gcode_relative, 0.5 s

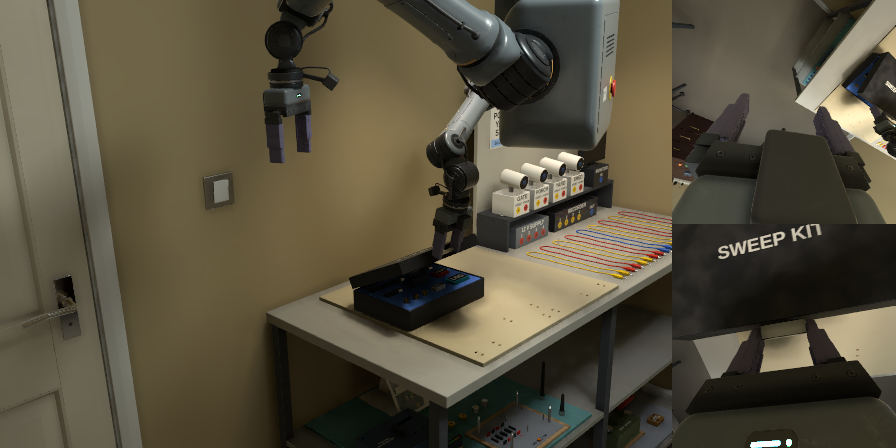R 299 -221 190, 21 -8 -97, -37 -93 0, 60. L 448 290 545, 0 0 -100, 0 -100 0, 94. Base. Camera -228 1445 803, 43 -85 -29, -90 -44 -4

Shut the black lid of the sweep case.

T1 G91 G1 X-26.3 Y10.1 Z-76.9 A0.6 B1.6 C0.0 S48.4
